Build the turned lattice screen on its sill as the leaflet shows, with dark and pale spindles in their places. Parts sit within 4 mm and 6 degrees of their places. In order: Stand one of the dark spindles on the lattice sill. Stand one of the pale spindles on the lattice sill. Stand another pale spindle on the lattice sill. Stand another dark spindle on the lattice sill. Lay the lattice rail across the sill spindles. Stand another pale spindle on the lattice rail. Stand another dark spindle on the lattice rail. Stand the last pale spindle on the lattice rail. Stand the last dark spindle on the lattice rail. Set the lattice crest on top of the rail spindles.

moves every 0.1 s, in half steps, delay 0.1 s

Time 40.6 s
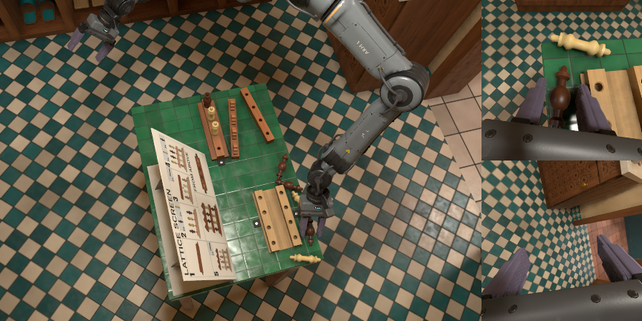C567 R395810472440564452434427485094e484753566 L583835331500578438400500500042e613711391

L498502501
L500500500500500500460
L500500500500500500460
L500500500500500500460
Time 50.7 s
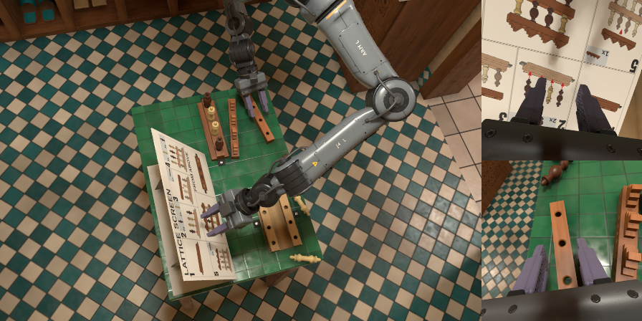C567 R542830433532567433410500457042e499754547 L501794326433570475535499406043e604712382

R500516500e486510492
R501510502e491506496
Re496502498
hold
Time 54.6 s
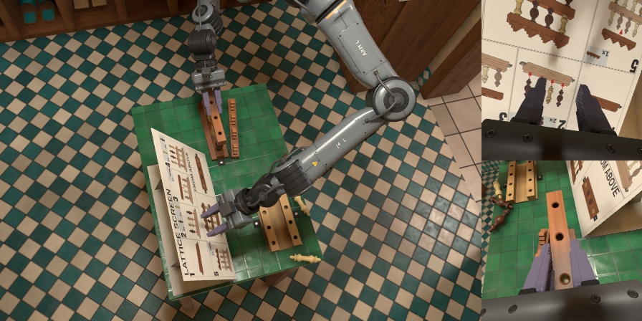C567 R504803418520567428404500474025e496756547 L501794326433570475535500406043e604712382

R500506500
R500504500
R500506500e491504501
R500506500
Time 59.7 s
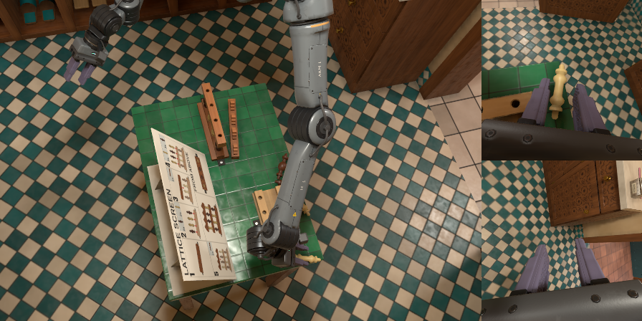C567 R395797438448567447433429477038e454764551 L575828312571570495493500400034e561739378

L499532498
L502522499
L500514500
hold
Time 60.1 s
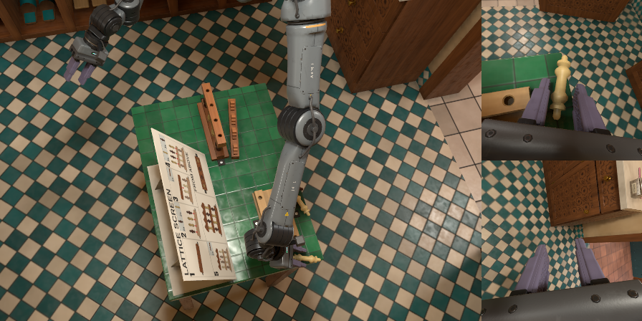C567 R395797438448567447433429477038e454764551 L575835312571570495493500400034e556739378

L500502500
L500500500500500500466
L500500500
hold
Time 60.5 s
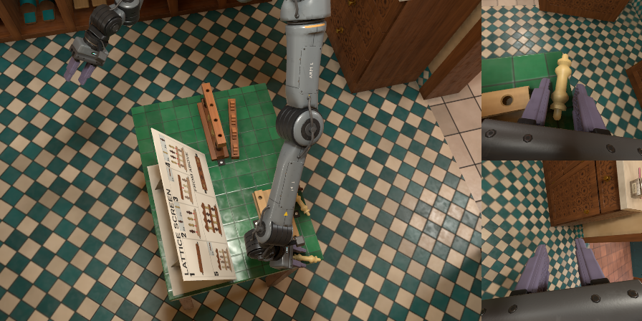C567 R395797438448567447433429477038e454764551 L575835312571570495493500400034e556739378

hold
hold
hold
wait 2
Le506506506
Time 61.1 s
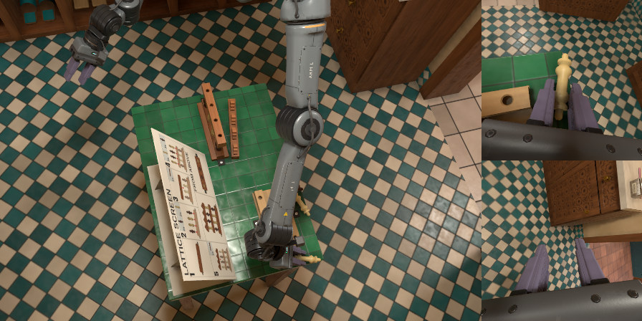C567 R395797438448567447433429477038e454764551 L575835312571570495493500400022e556739378

Le516514514
Le522520520
Le521522522
Le515520521
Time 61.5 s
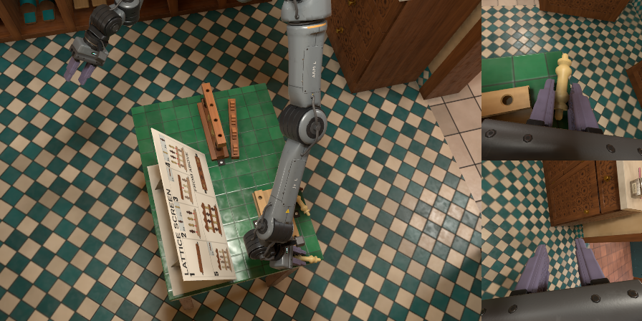C567 R395797438448567447433430477038e454764551 L575835312571570495493500400022e560743382

Le510518520
Le509516518
L500488500
L500472500
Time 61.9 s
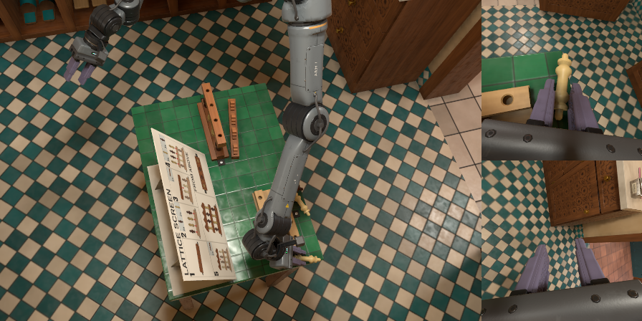C567 R395797438448567447433429477038e454764551 L575834313571570495492500400022e563746385

L502444499
L500420500
L499406503499502498500
L495404508496504500500
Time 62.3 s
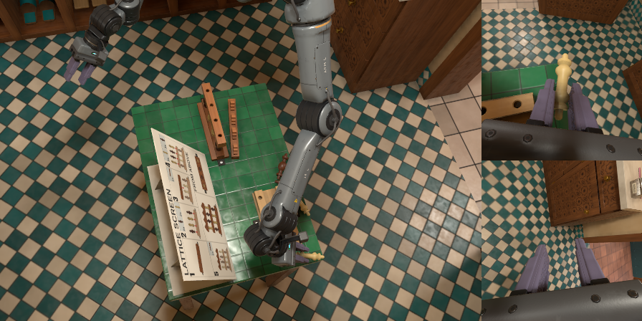C567 R395797438448567447433430477038e454764551 L575818313571570493491499400022e574747390

L483414525485514502500
L470426542474526504500
L456450562467536511500
L445470571462542521500
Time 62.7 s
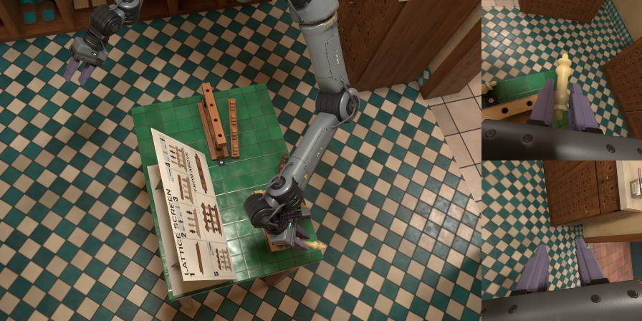C567 R395797438448567447433430477038e454764551 L568802321564570468474480405022e591749405

L446484569468540524500
R502500499 L453492557478534525500
L456494546484530527500
L457494548485528526500
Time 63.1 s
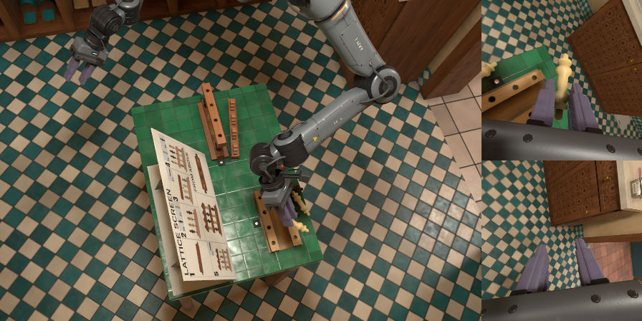C567 R395797438448567447433430477038e454764551 L558798334538570440457456422022e612731407

L465496543490522522500
L472498534497518518500
L471500532499518517500
L472500534498516515500
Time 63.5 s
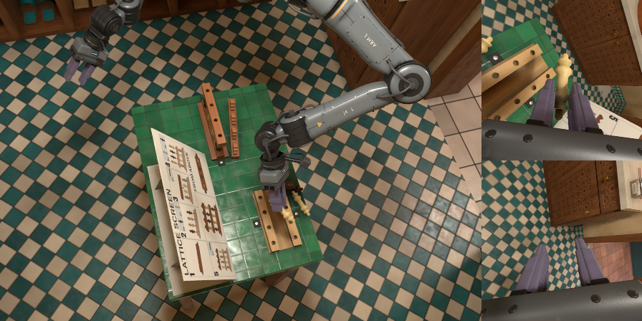C567 R395797438448567447433429477038e454764551 L550797343517571432453445431022e615708393

L478496530498516515500
L480496532499516517500
L471492544499522524500
L447486573503536538500
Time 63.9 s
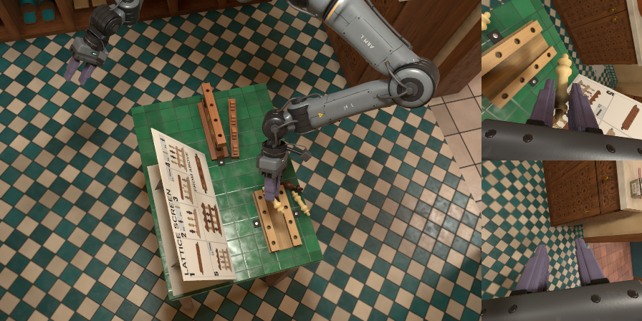C567 R395797438448567447433429477038e454764551 L544796352496572431452438438022e613700387

L431480594511546548500
L424480606521550548500
L424482613532552544500
L426484619541552536500
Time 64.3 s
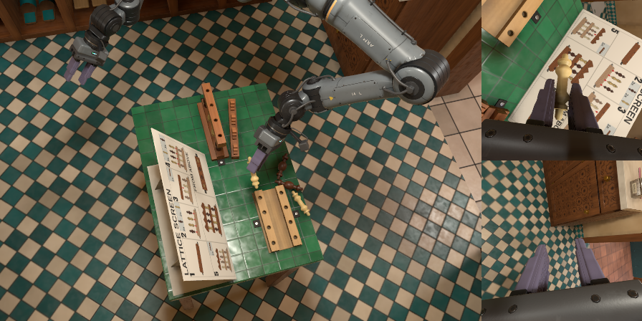C567 R395797438448567447433429477038e454764551 L528792374449571451454430446022e612689384

L429484621549552526500
L433482624553552517500
L442484619554552507500
L450486609549548496500
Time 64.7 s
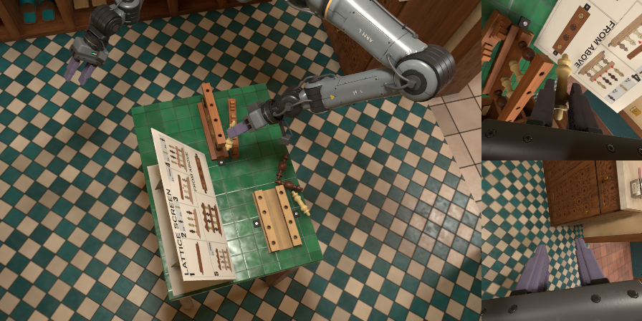C567 R395797438448567447433429477038e454764551 L514788401429571503441444442022e609681380

L455486598545542489500
L464488586536538482500
L471490575530534479500e500628526
L470490570527532479500e470644516
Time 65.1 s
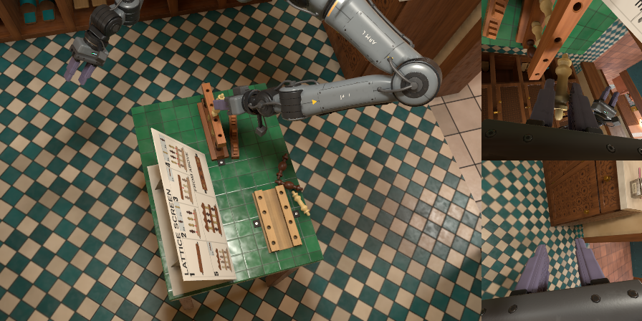C567 R395797438448567447433429477038e454764551 L506785422444571543420467449022e611701385

L468490574525536473500e428662505
L467492579521538466500
L472502565514532470500
L482520539508522479500e407562482
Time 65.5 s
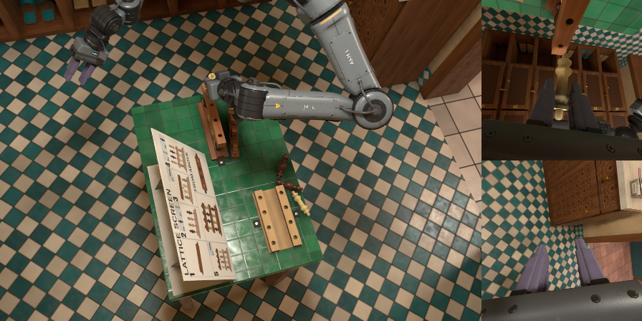C567 R395797438448567447433429477038e454764551 L499784438472571565405492469022e591732385

L494524518502512487500e446520482
L499518503e479502489
L499512498e497498495
hold
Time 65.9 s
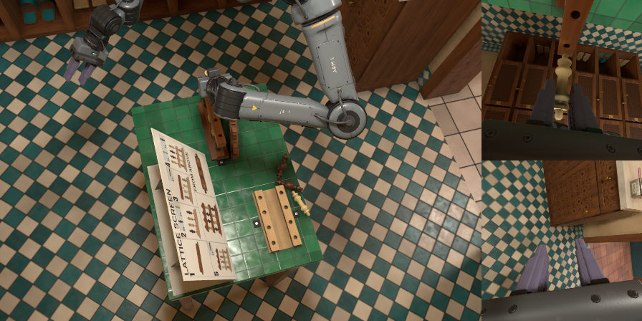C567 R395797438448567447433429477038e454764551 L498788441480571567403498474022e584734382

hold
hold
hold
L500504500502498499500
L500508500502496499500
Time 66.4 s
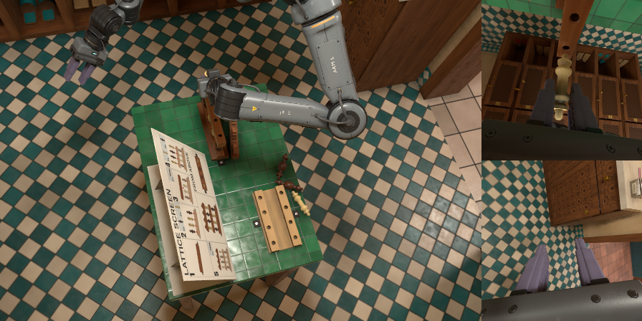C567 R395797438448567447433429477038e454764551 L498789440480571567404498473022e584734382

L500512500500496500500
L502514499
L500514500
L499514498
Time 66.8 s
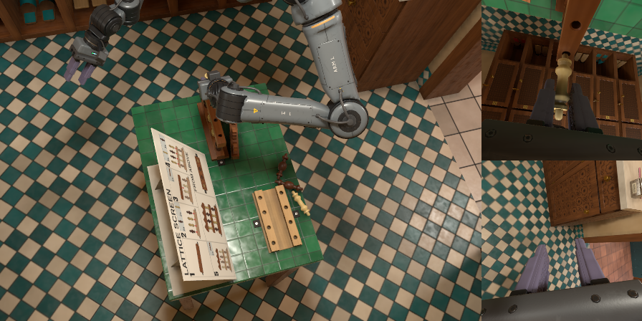C567 R395797438448567447433429477038e454764551 L498792440479571567404498472022e585735383

L499514498
L500512500
hold
L500502500
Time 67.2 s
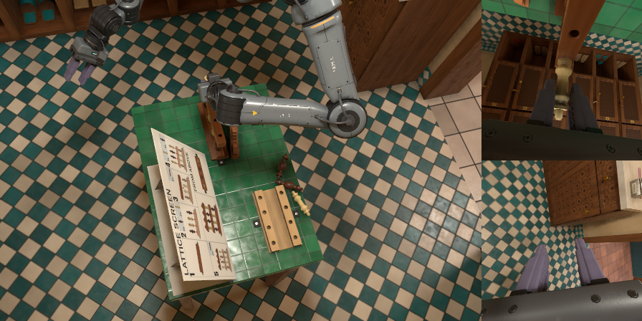C567 R395797438448567447433429477038e454764551 L498794440479571567404498471022e585736384

hold
hold
L500500500500500500520
hold
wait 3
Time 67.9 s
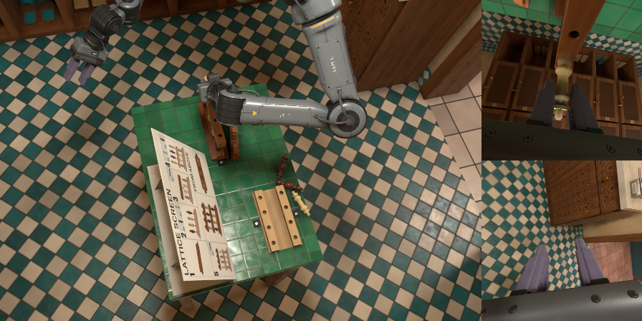C567 R395797438448567447433429477038e454764551 L498794440478571567404498471036e584736384

hold
hold
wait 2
L504492491
L507480481
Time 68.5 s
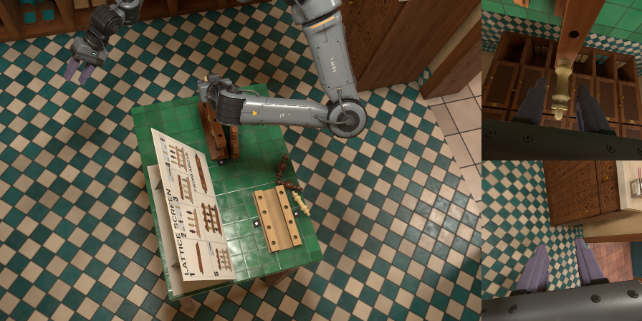C567 R395797438448567447433429477038e454764551 L498794440479571567404498472042e585735383

L516470462497498507500
L525468449492498517500
L540490447482496532500
L548516449472494546500
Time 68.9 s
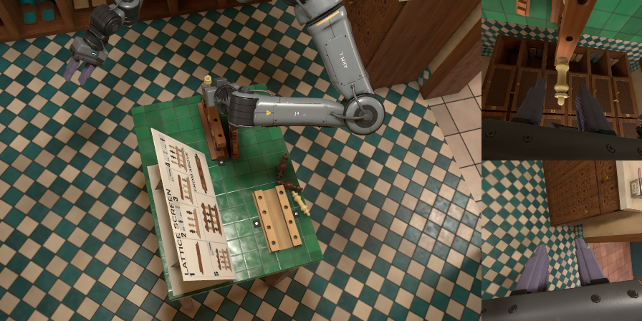C567 R395797438448567447433429477038e454764551 L504789429468572561406483470042e598721382

L552528451463492547500
L550530452455492542500
L553534448448494537500
L561540443437492532500
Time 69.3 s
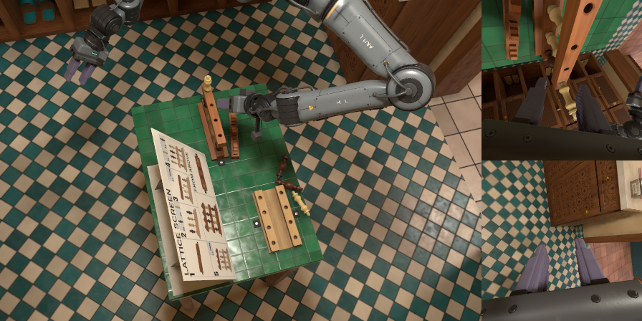C567 R395797438448567447433429477038e454764551 L515795419442573535419446479042e611694384

L571542437428492521500
L578542435425492509500
L579542437425494497500
L582544439428494483500
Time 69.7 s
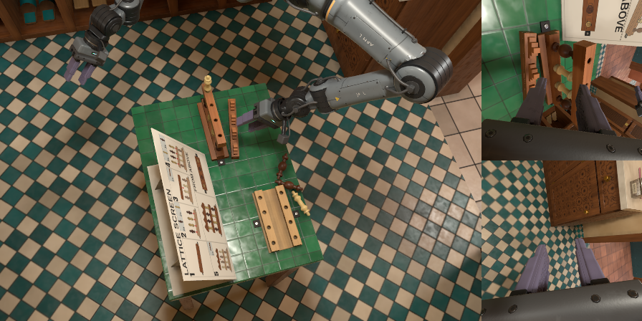C567 R395797438448567447433430477038e454764551 L531804405435575491424435510042e613691385

L585544440433494471500
L584542441438494461500
L584542446447494453500
L583540451458496448500
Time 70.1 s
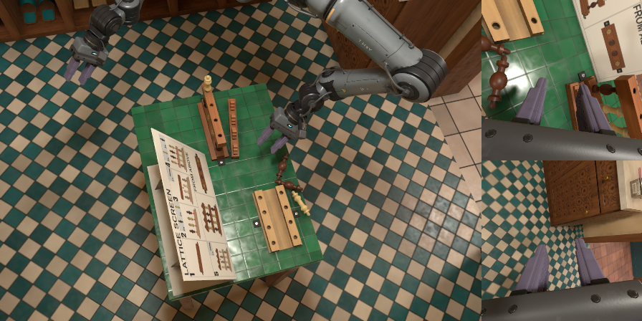C567 R395797438448567447433430477038e454764551 L549813391457577453410469531042e617702393

L572538460470496452500
L550536474482496464500
L529534489491498477500
L513528499
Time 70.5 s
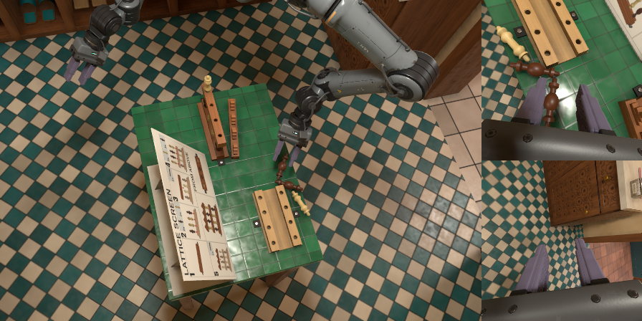C567 R395797438448567447433429477038e454764551 L560820385479578441405499533042e618711398

L506518501
hold
hold
hold
L500510500
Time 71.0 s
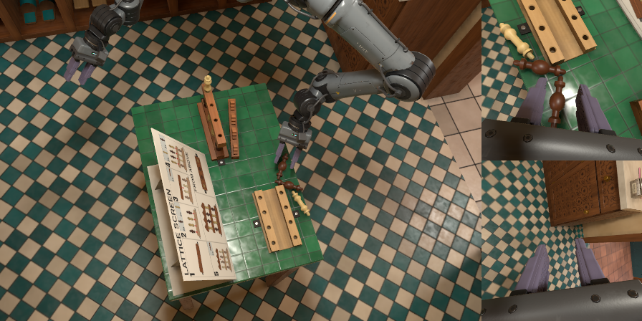C567 R395797438448567447433429477038e454764551 L561823385479578440405500532042e618713399

L501522502
L499534503
L500542504497498499500
L500540504
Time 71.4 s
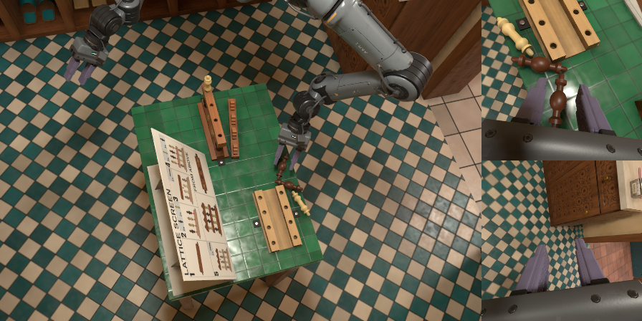C567 R395797438448567447433429477038e454764551 L561828385480577440405500532042e617719403

L500534504500500500500
L503524501
L502514499
hold
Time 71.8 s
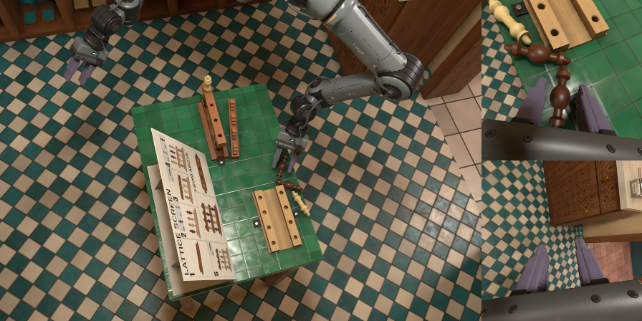C567 R395797438448567447433429477038e454764551 L562835386480577439405500532042e616723406

L498502501
L498500501500500500460
L500500500500500500460
L500500500500500500460
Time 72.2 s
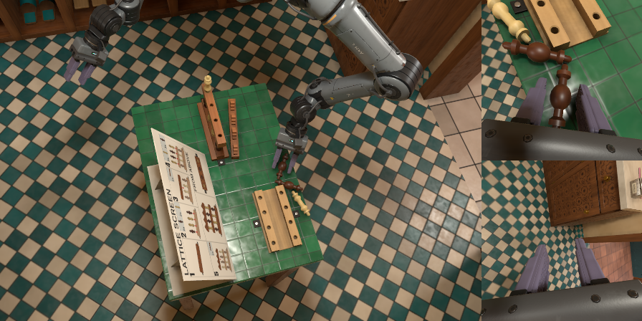C567 R395797438448567447433429477038e454764551 L561836386480577440405500532042e616723406

hold
L500500500500500500460
hold
hold
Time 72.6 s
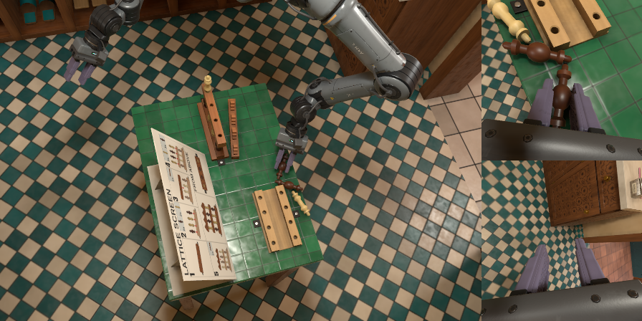C567 R395797438448567447433429477038e454764551 L561836386480577439405500532026e616723406

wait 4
L500484500
L498468501501500502500
L488450503504498510500
L474438511508496521500
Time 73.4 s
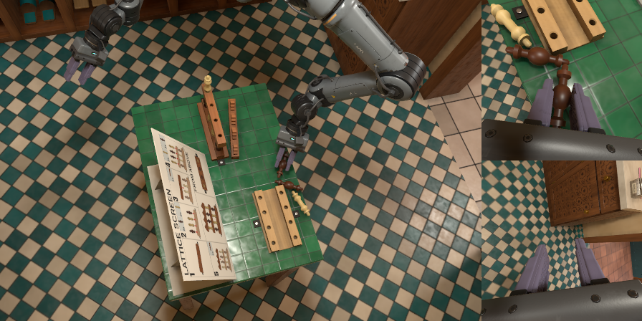C567 R395797438448567447433429477038e454764551 L560829387478577440405497531026e617718403

L452440525518492536500
L433448537527488551500
L422450546539486556500
L418448551549488552500
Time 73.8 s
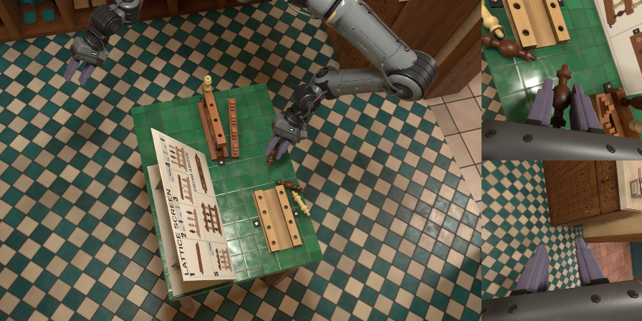C567 R395797438448567447433429477038e454764551 L547816394456577454410459518026e618708396

L417448549557488547500
L418448551565486540500
L421448554570488530500
L423448555574488520500
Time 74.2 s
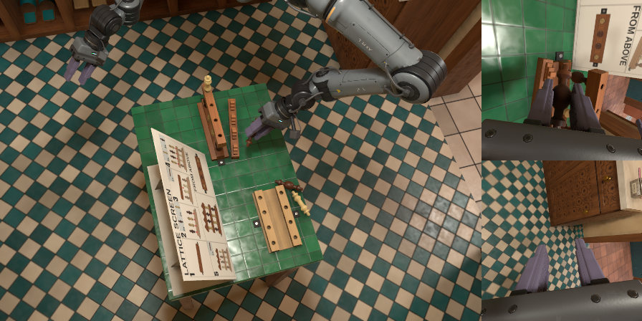C567 R395797438448567447433429477038e454764551 L529805406436575484427434483026e615696388

L423446555576488509500
L426446555579490498500
L429448556579490486500
L432452554575490477500
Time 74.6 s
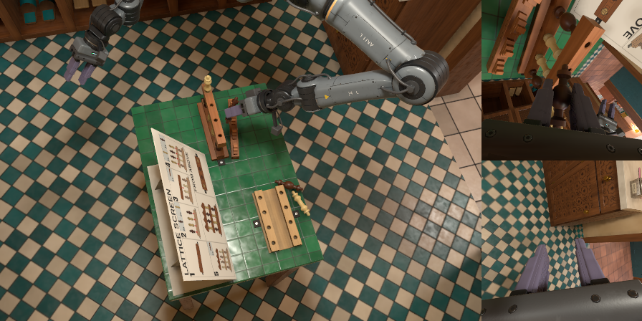C567 R395797438448567447433429477038e454764551 L512793418435573523431457442026e612693384

L441464546564492470500
L452482537550494467500
L467510523532498476500e465590501
L483530511516500488500e474562504
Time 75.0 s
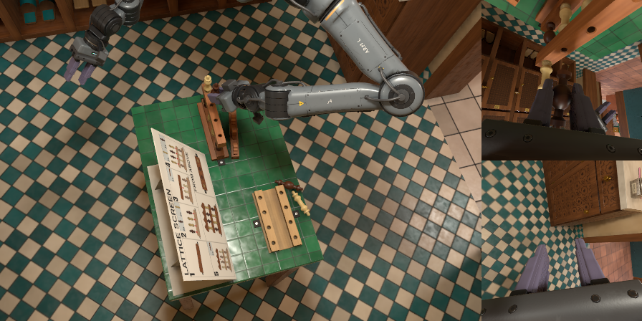C567 R395797438448567447433429477038e454764551 L502789427449572548430497429026e607712385

L494530501e487534506
L498520501
L499510498
hold
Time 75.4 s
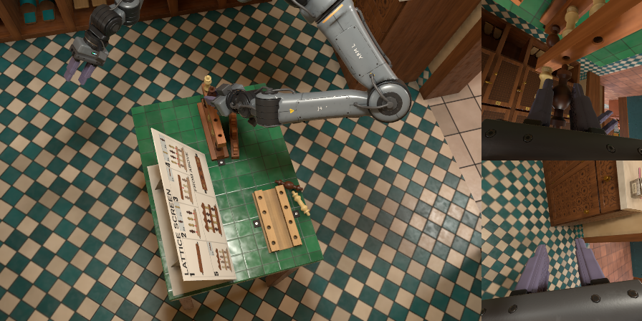C567 R395797438448567447433429477038e454764551 L501794427450571550429500429026e605717386

hold
hold
L500504500502500499500
L502508499
L501510497
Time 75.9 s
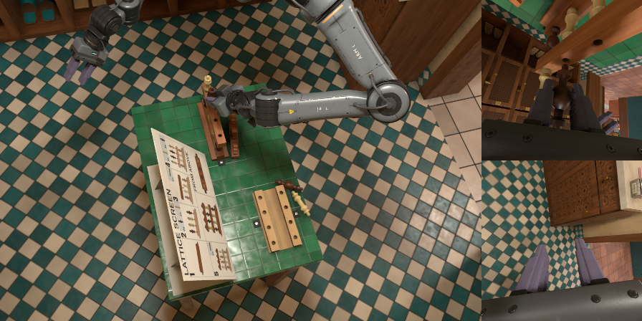C567 R395797438448567447433429477038e454764551 L501795427451571550429501429026e605717386

L500512500
L500512500
L500512500
L500514500
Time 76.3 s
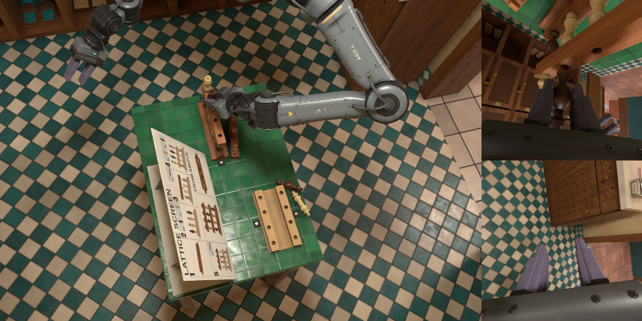C567 R395797438448567447433429477038e454764551 L501797427451571550429501429026e604719386

L500514500
hold
hold
hold
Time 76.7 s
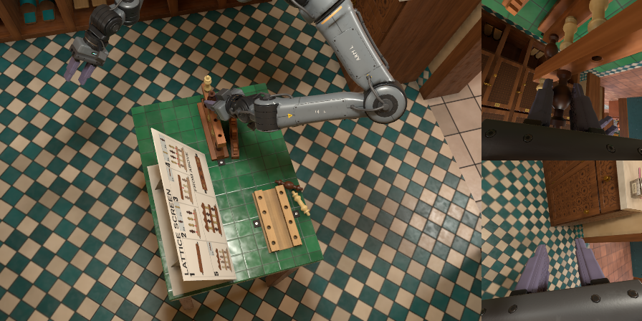C567 R395797438448567447433429477038e454764551 L501799427451571550430501429026e604720387

L500502500500500500517
hold
hold
hold
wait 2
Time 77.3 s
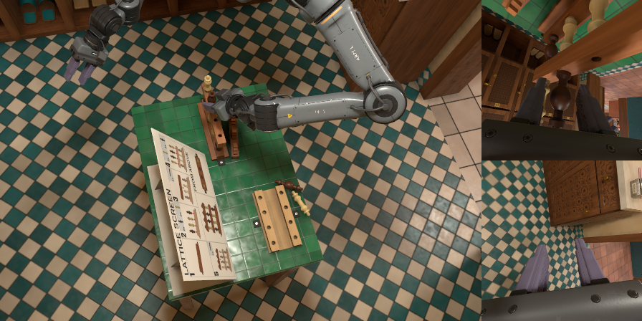C567 R395797438448567447433429477038e454764551 L501799427451571550430501429043e604720387

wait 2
L506490494
L515480486498500501500
L530470469495498503500
L542466453489494509500
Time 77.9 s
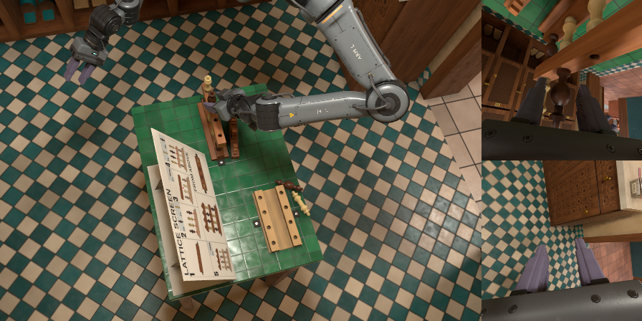C567 R395797438448567447433429477038e454764551 L503796425450571549430500429043e607712385

L550484443475490520500
L553506437459486528485
L556520430445482525500
L562526422434478519500
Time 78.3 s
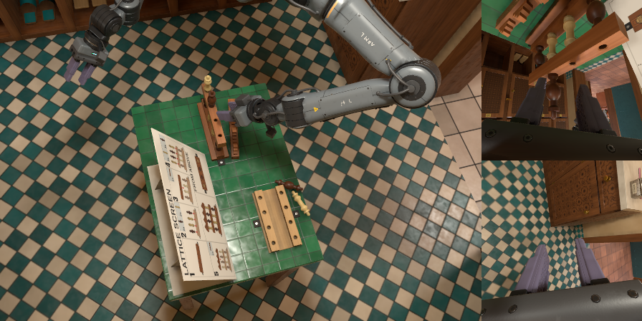C567 R395797438448567447433430477038e454764551 L515794412436572527438472427043e611688383

L570530419430478508500
L574532419430478497500
L575530420431478484500
L579530423435478472500
